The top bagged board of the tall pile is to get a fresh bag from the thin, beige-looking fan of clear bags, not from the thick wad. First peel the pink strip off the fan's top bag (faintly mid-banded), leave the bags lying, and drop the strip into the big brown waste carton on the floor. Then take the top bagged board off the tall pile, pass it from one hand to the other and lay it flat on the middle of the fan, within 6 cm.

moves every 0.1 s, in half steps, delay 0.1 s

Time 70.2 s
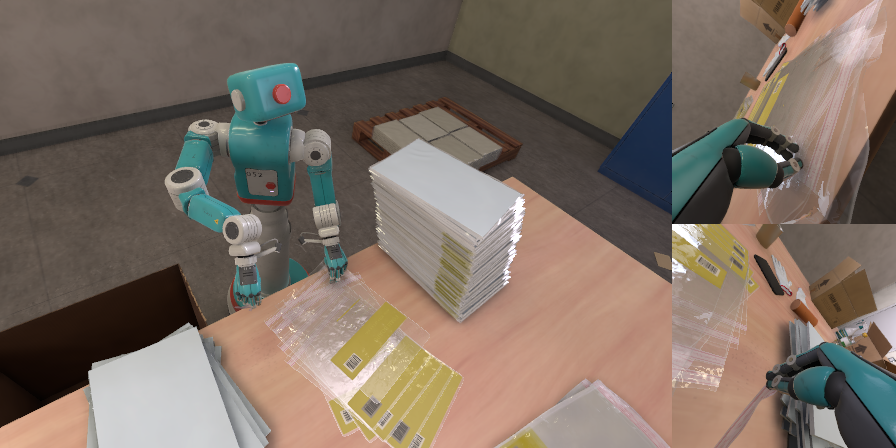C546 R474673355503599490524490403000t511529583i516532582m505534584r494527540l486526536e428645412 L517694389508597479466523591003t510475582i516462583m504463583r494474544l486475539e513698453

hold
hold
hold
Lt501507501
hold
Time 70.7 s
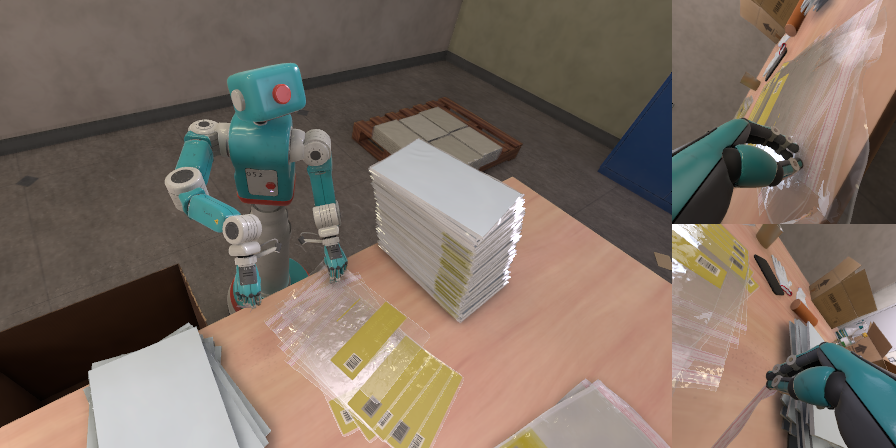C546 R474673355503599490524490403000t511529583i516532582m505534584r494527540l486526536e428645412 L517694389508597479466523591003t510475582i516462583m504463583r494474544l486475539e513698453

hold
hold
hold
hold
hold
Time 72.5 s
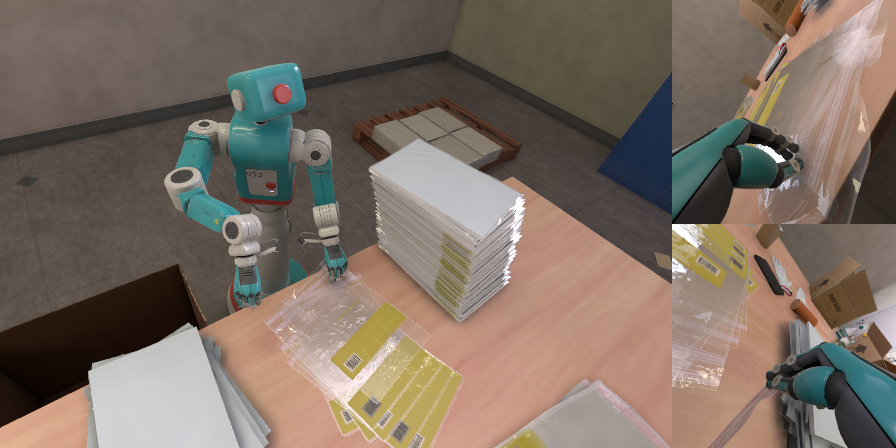C546 R473673356503599490524490403000t511529583i516532582m505534584r494527540l486526536e427645412 L517694389508597479466523591004t510476582i516462583m504463583r494474544l486475539e513698453

R438496531498506499500 L495474491t500501500
R420494539496508499500 L493470483498498499500t500496499
R411496544496506499500e407500524 L494472475497494497500t500495499
R407496545496506499500 L497480461495490497500
R407498545498508499500 L498488452493486496500e497482461
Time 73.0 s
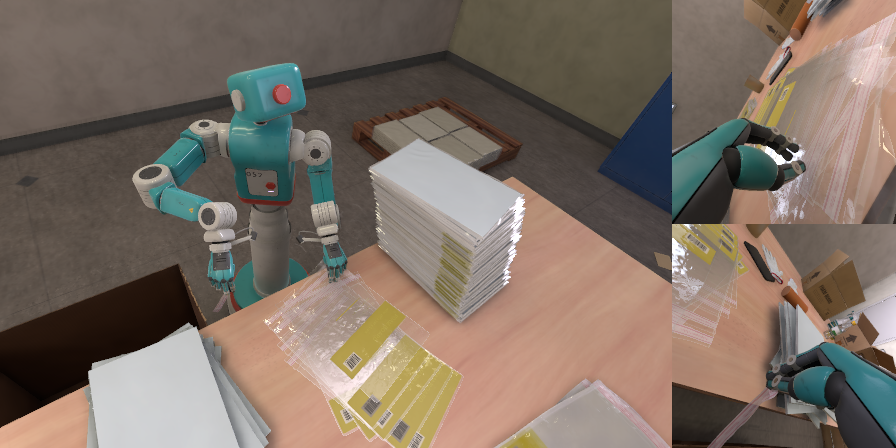C546 R456672363503599487520486403000t511529583i516532583m505534584r494527540l486526536e406646415 L516688385509597478465524591005t510478582i516462583m504463583r494474544l486475539e512696446

R408504543498510499500 L500494446493484496500e503480461
R410510540496512501500 L501496443492484494500e501478462
R411520538496514501500 L503498441490482495500e490478461
R413528537496516501500 L501498441490482495500e492474461
R412534535496518499500 L500498439491484497500e498470459
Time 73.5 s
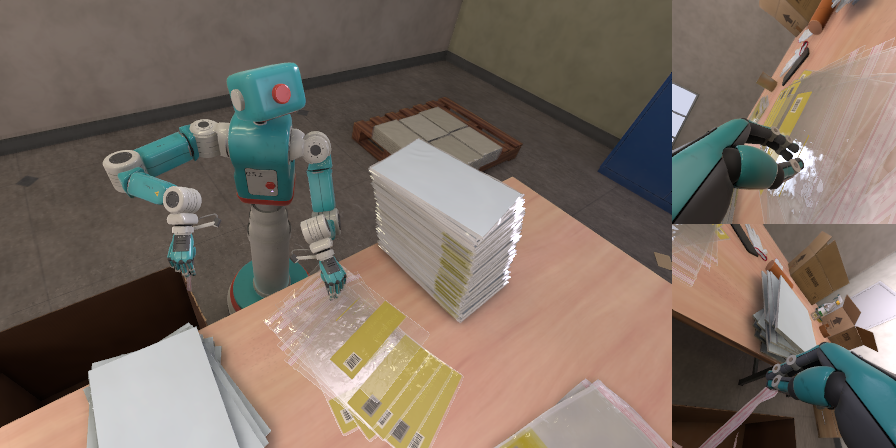C546 R432674373502599483510483402000t511529583i516532583m505534584r494527540l486526536e385647428 L516686370516595473454531583004t510476582i516462583m504463583r494474544l486475539e511691436

R412536533494520500500 L503498441491484497500e494466458
R414538533496520501500 L504500444493484496500e490466461
R414538534496520501500 L503504449493486496500e493464462
R416540534496520501500 L503510455493488496500e497466470
R418542533494520502500 L506514465495492497500e499470475
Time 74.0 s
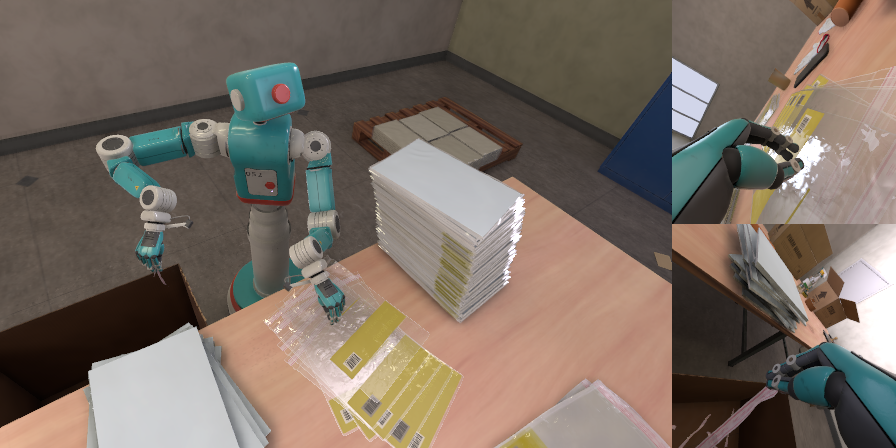C546 R409684382498598479493479403000t511529583i516532583m505534584r494527540l486526536e374650447 L516687354524592470443539573004t510476582i516462583m504463583r494474544l486475539e510682427

R423548530494520502500 L508518477e497478482
R431558527494520502500 L506518486e495488489
R442568522494522502500 L504514493
R450578520494524502500 L503508495
R455584518494524502500 L502504499
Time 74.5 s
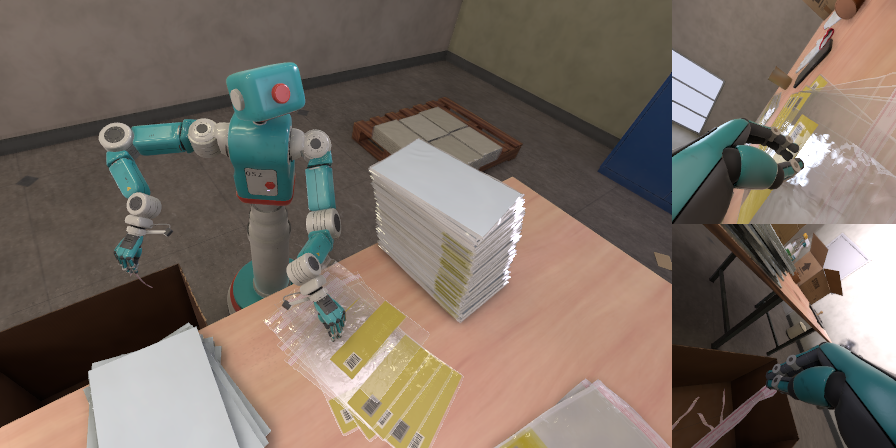C546 R389698389493597475475474407000t511529583i516532583m505534584r494527540l486526536e370650458 L518691347526591469441541570004t510476582i516462583m504463583r494474544l486475539e510678423

R459586517494522502500
R465584515494520502500
R471582513496516501500
R480578510496512501500
R488576508
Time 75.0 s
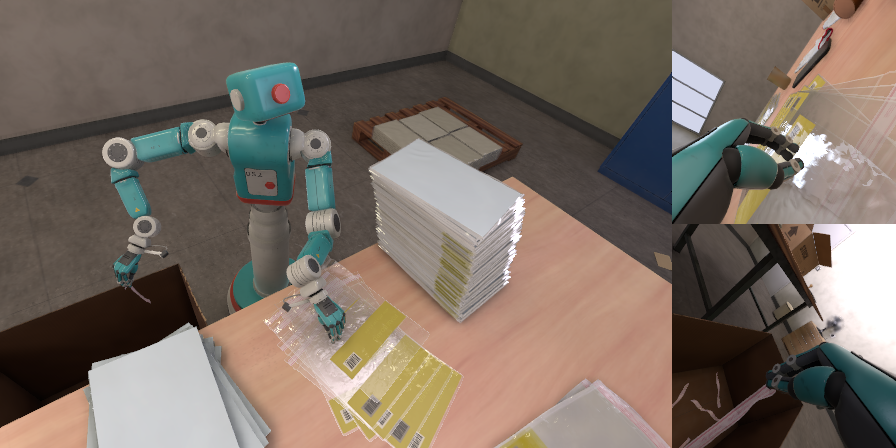C546 R379721393487595473459470414000t511529583i516532583m505534584r494527540l486526536e372658454 L518692347526591469441541570004t510476582i516462583m504463583r494474544l486475539e509678423

R491572505
R495570504e529546470
R497570505
R495568504
R495564506
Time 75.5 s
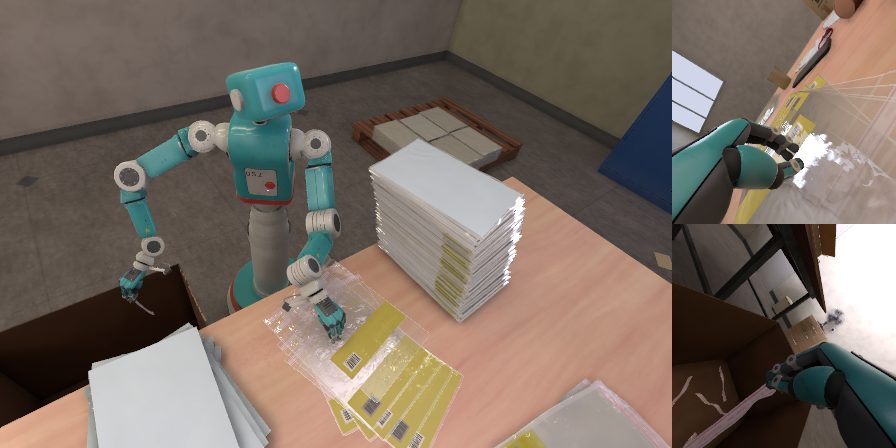C546 R376741394486595472457469416000t511529583i516532583m505534584r494527540l486526536e379670447 L518692347526591469441541570004t510476582i516462583m504463583r494474544l486475539e509678423

R497554503
R499538502
R499522504
hold
R501500502
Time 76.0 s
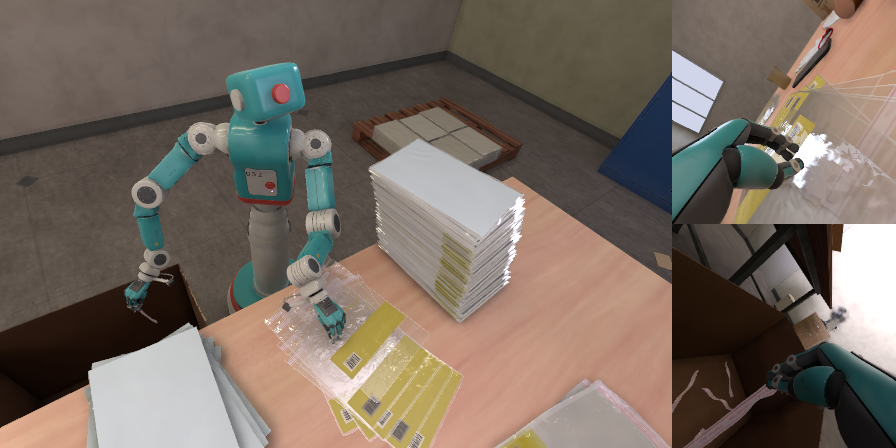C546 R375754394486595472457469416000t511529583i516532583m505534584r494527540l486526536e387680445 L518692347526591469441541570004t510476582i516462583m504463583r494474544l486475539e509678423

hold
hold
hold
hold
R502496499 L503498503
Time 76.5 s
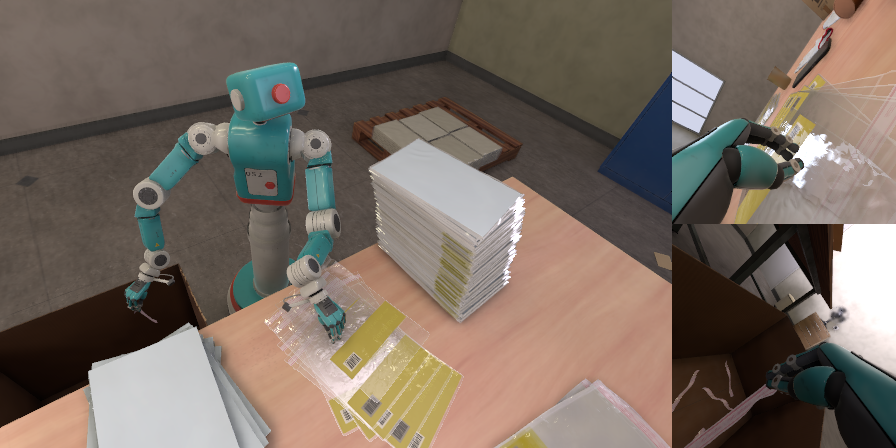C546 R375754394486595472456469416000t511529583i516532583m505534584r494527540l486526536e387680445 L518692347526591469441541570004t510476582i516462583m504463583r494474544l486475539e509678423

L505498503
hold
hold
hold
hold
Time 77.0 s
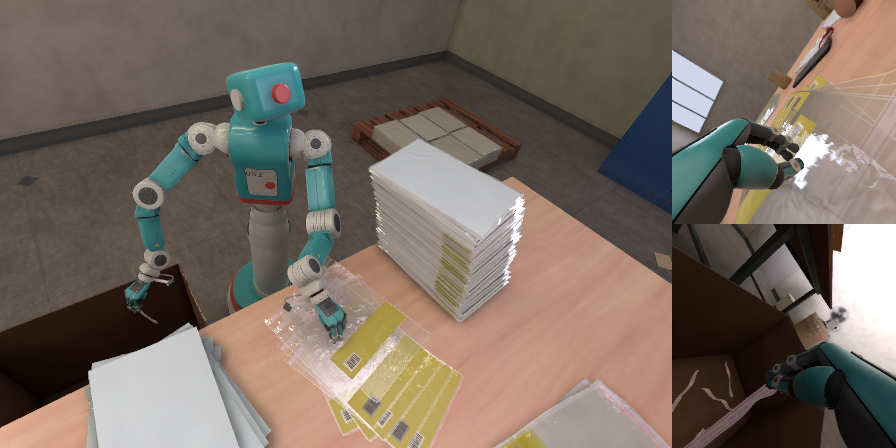C546 R375754394486595472456469416000t511529583i516532583m505534584r494527540l486526536e387680445 L518692347526591469441541570004t510476582i516462583m504463583r494474544l486475539e510678423

hold
hold
hold
hold
hold
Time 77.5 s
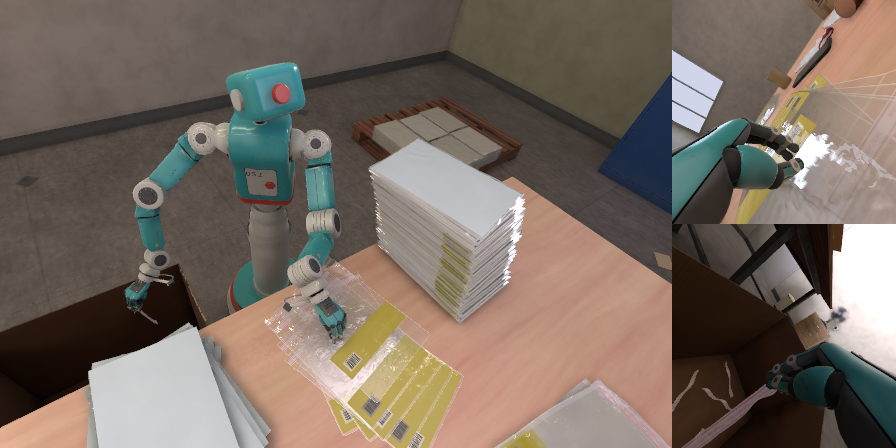C546 R375754394486595472456469416000t511529583i516532583m505534584r494527540l486526536e387680445 L518692347526591469441541570004t510476582i516462583m504463583r494474544l486475539e510678423

hold
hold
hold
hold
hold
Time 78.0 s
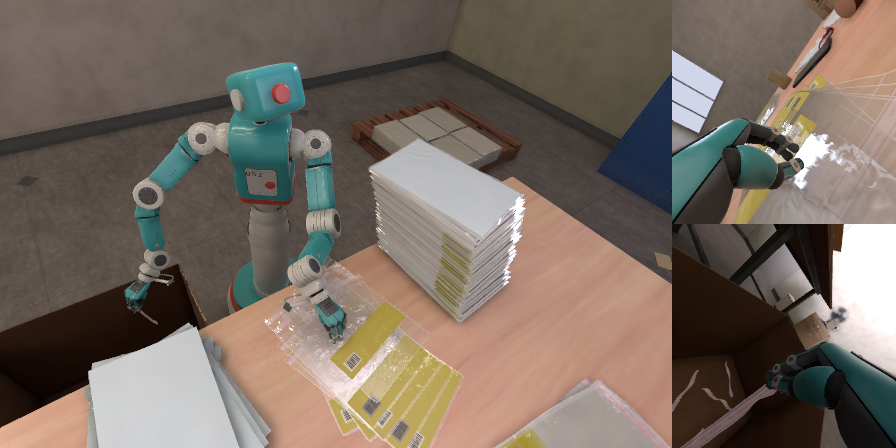C546 R375754394486595472456469416000t511529583i516532583m505534584r494527540l486526536e387680445 L518692347526591469441541570004t510476582i516462583m504463583r494474544l486475539e510678423

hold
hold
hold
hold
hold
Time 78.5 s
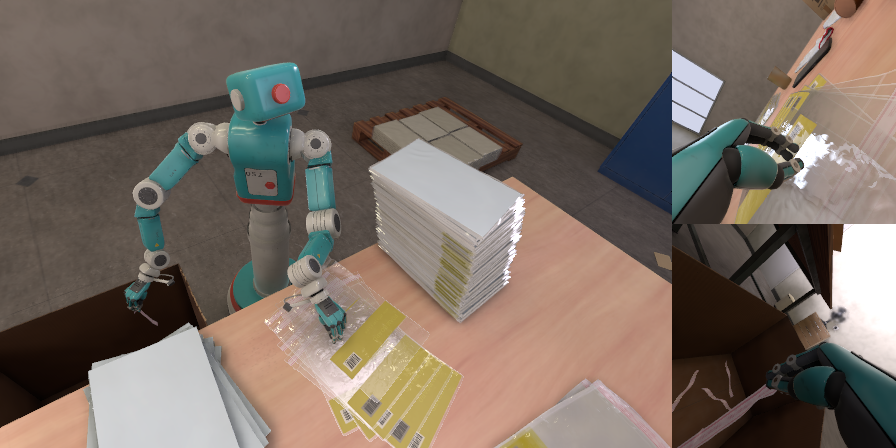C546 R375754394486595472456469416000t511529583i516532583m505534584r494527540l486526536e387680445 L518692347526591469441541570004t510476582i516462583m504463583r494474544l486475539e510678423

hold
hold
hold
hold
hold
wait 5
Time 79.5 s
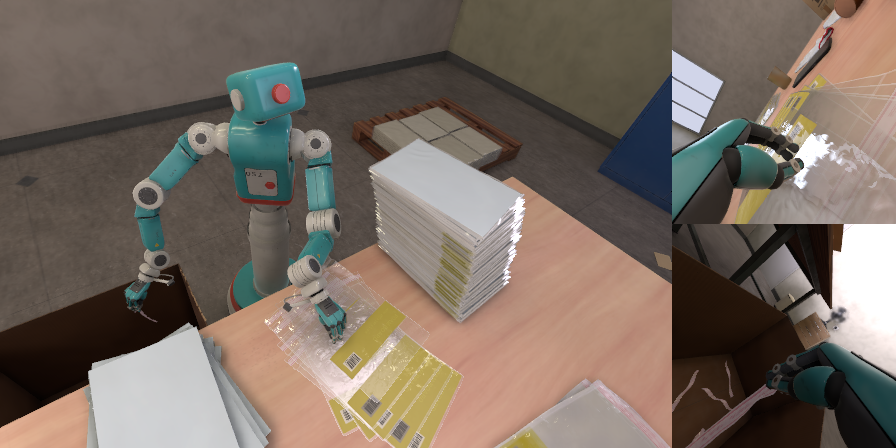C546 R375754394486595472456469416000t511529583i516532583m505534584r494527540l486526536e387680445 L518692347526591469441541570004t510476582i516462583m504463583r494474544l486475539e510678423

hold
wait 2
Rt499509497m499496498 L501500504
Rt499500500i500504501m500503500r500500501l500500501 L501502504
Rt499486501i501514502m500514500 L501502504
Rt499480499i500519500m500518499 L501502504
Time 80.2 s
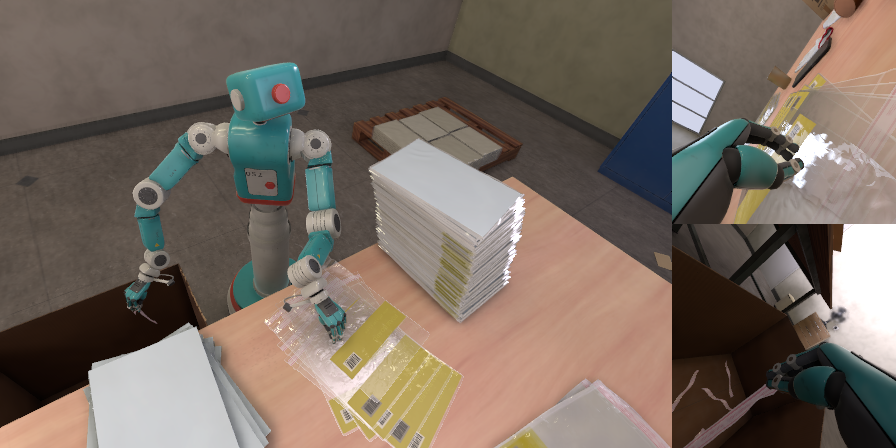C546 R375754394486595472456469416000t511529583i517535583m504536584r494527540l486526537e387680445 L518692347526591469441541570004t510476582i516462583m504463583r494474544l486475539e510678423

Rt499480499i500516499m500517499r500500501l500500501 L501504504
Ri499511498l500500501
Ri499505499r500500501l500500501 L503504503
Rm500501500r500500501l500500501 L502504501
L501504502
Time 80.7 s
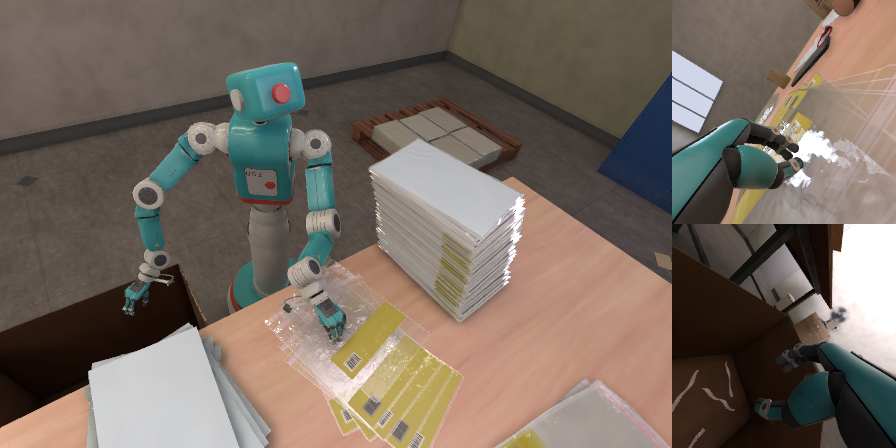C546 R375754394486595472456469416037t510507582i516554582m504555583r494527542l486526538e387680445 L518693347526591469441541570002t510475582i516462583m504463583r494474544l486475539e510678423

Rr500499502 L501498504t499502501
hold
hold
Lt500503501
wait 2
L506498500500498500500t499504500
L513498500500496500500
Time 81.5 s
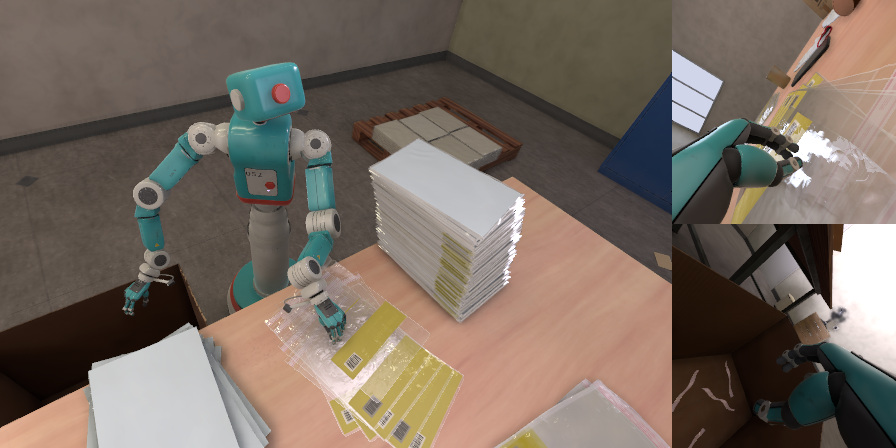C546 R375754394486595472456469416038t510507582i516554582m504555583r494526544l486526539e387680445 L518693347526591469441541570002t510474582i516462583m504463583r494474544l486475539e510679423

L518500499500494500500
L524500497500492500500
L526500496500492500500
L525500499500492500500t500502501
L521500500498494501500
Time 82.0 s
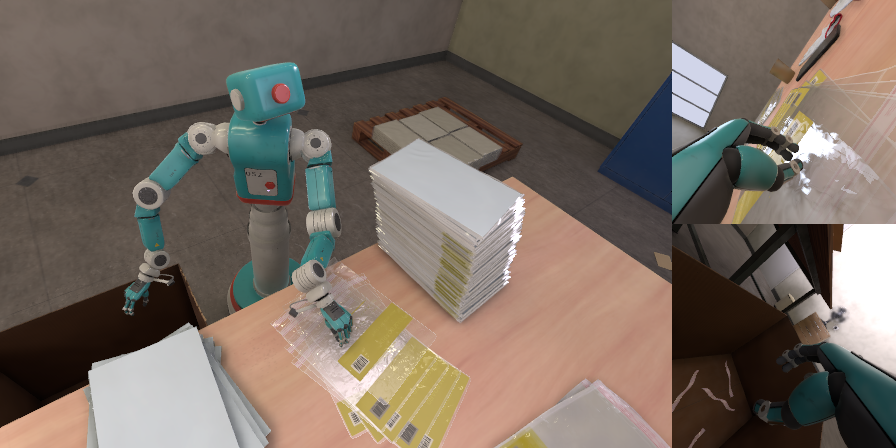C546 R375754394486595472456469416038t510507582i516554582m504555583r494526544l486526539e387680445 L523693346528591470438541567004t509476582i516462583m504463583r494474544l486475539e510676422

L516500499498496501500
hold
hold
hold
R504488501500498500500 L501494504
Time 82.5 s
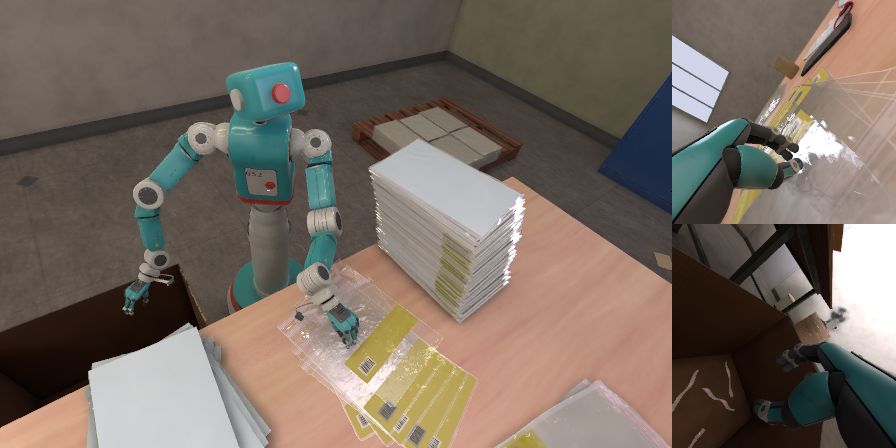C546 R375754394486595472456469416038t510507582i516554582m504555583r494526544l486526539e387680445 L526693345529591471435541564003t510476582i516462583m504463583r494474544l486475539e510675421

R510476499498494501500t500499500i500501500m500501500 L501486504t500505501i500499500m500498500
R518458497498490501500 L498476507499498498500
R524440495496486501500t500498500i500503500m500502500 L495466512497498497500t500505500i500495500m500494500
R529424493496480501500m500502500 L488462522494496494500t500505499i500493500m500493500
R535412491496478501500t500497500i500503500m500503500 L481462533491492490500t500502499i500495500m500496500
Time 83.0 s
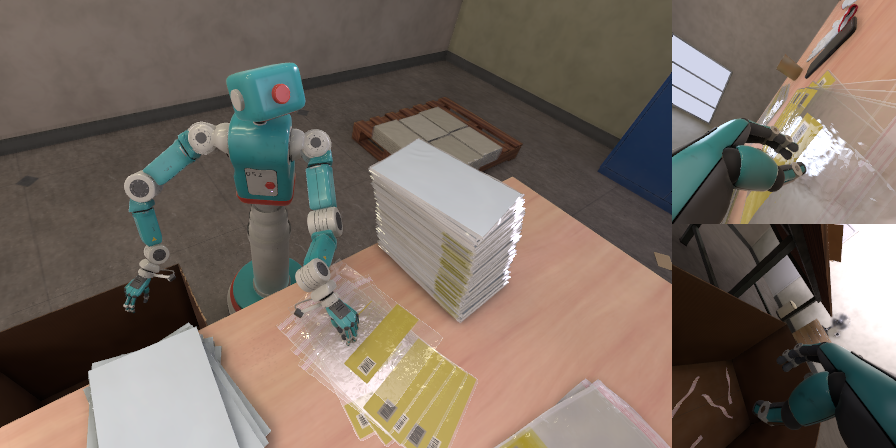C546 R378746393488595470462468413040t510506582i516556582m504556583r494526544l486526539e382674447 L525689345530591470435542564010t510480583i516461583m504460583r494474544l486475539e510675421

R537408491494476502500 L474466539490490486500t500510500i500488500m500489500
R537410491494476502500i500502500m500502500 L474472539488490487500t500505500i500495500m500495500
R535420491496478501500 L480480531491492490500t500510500i500490500m500490500
R529432493496482501500t500499500m500501500 L487488521494496494500
R522450496498488501500 L495494510497498497500
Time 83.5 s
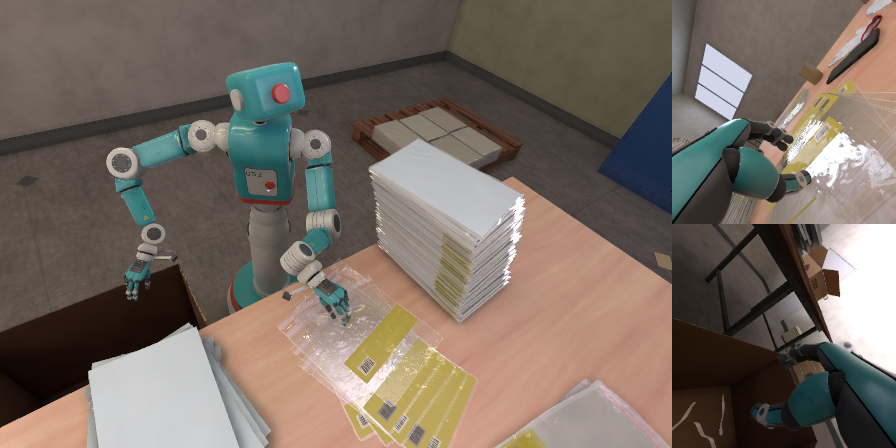C546 R387724390493593464481464409046t509503582i516559582m504559583r494526544l486526539e374661452 L520681354541584465436554554030t509489582i516449583m504449583r494474544l486475539e510680424

R514468498498492501500
R506484500
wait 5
R502500501
hold
hold
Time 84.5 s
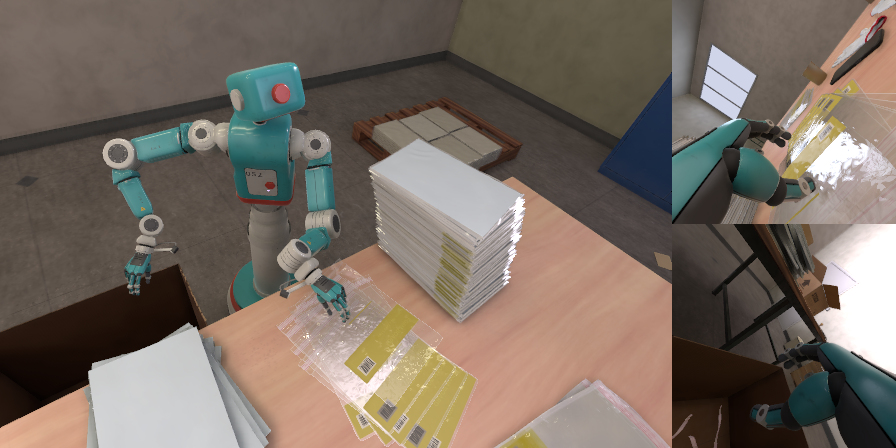C546 R390716389495593463487462408047t509503582i516559582m504559583r494526544l486526539e372657454 L519680355543583465436556553040t509494582i516444583m504444583r494474544l486475539e509680425

hold
L501496504
R501492502e503494495 L501492504e498490499
R501484502e501488498 L502484501e494484500
R501476502e502484501 L502476501e490476501
R502468501e502478501 L501470504e488468502
R502462501e502472501 L501462504e489460503
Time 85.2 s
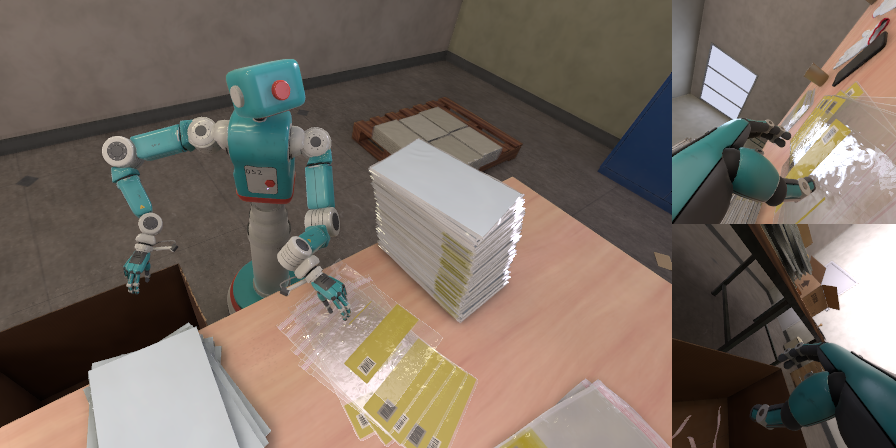C546 R390714389495593463487462408047t509503582i516559582m504559583r494526544l486526539e372655455 L519677354543583464436556553040t509494582i516444583m504444583r494474544l486475539e508678425

R501456502e503466503 L501456504e490454501
R501450504e501462504 L503452503e490452501
R501444502e500458506 L503446503e489450499
R501450502e501462504 L501450504e491450499
R501454502e502464501 L501454502e494450500
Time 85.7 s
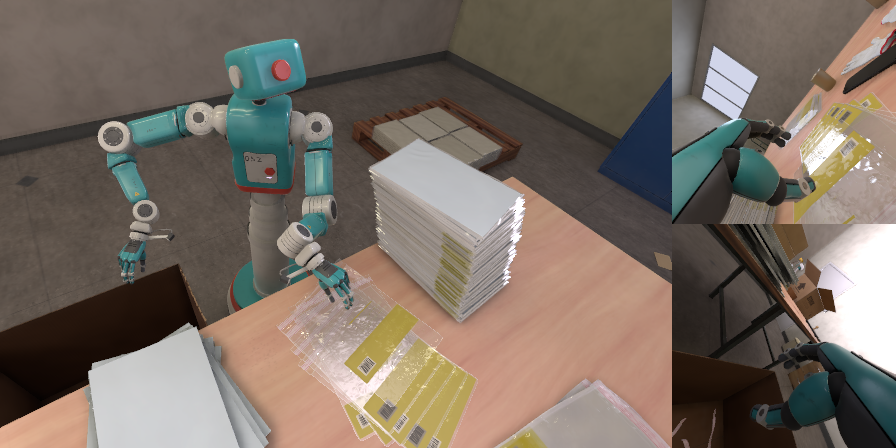C546 R390701389495593463487462408047t509503582i516559582m504559583r494526544l486526539e372645457 L519665355543583465436556553040t509494582i516444583m504444583r494474544l486475539e506666425

R502456501e502466501 L502456501e494452500
R502460501e502468501 L503460503e494454502
R503460503e504466501 L501460504e494454502
R501456504e502464501 L501456504e494452500
R501456502e502464501 L501456504e494452500
